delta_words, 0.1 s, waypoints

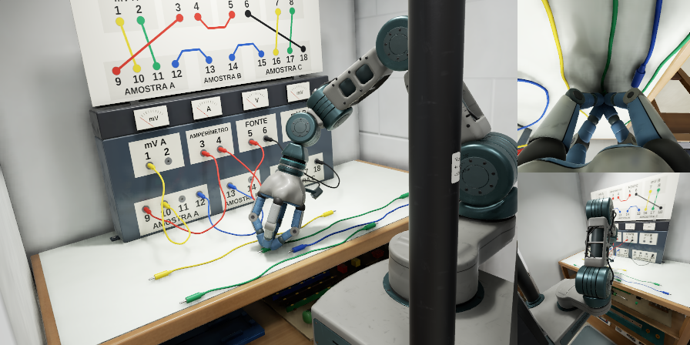R -22 417 870, -39 89 -24, -16 -32 -93, 1, tips 0 -12 157, 13 0 157, 0 8 155, -9 0 155. Base. Camera 441, -3 28 96, 99 10 0

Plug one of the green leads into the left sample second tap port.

R left 4 up 22 near 1 tipaway 0 close 1t500523485i466500476m500471478r530500478 B500500500
